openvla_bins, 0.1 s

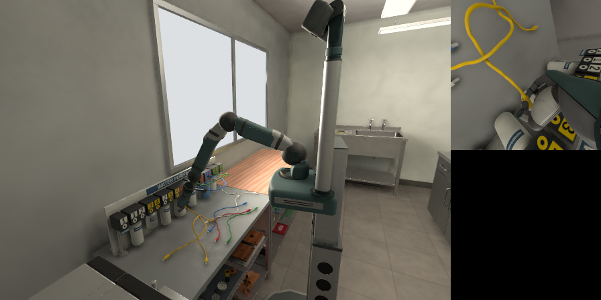R -243 338 1263, -11 57 82, -58 63 -52, 1, tips 18 36 105, 19 59 107, 6 46 62. Base. Camera 768, -4 -97 -25

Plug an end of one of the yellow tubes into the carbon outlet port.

121 121 126 131 119 118 0 128 127 130 128 129 129 128 128 128 128 128 128
